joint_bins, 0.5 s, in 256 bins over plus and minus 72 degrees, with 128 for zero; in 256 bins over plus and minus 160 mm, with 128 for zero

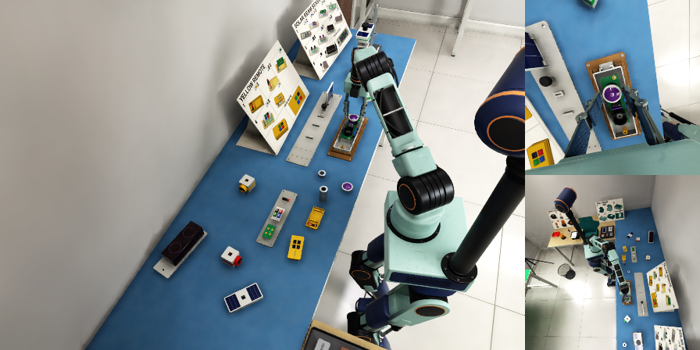R joints 60 60 -25 68 26 57 17, 211 -602 883, 0 -1 -100, -97 24 0, 49. Torso joints 397. Base. Camera 265 686 2036, 18 -61 -77, -98 -19 -8

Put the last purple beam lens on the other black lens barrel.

116 106 128 171 128 108 126 108 128 128 128 128
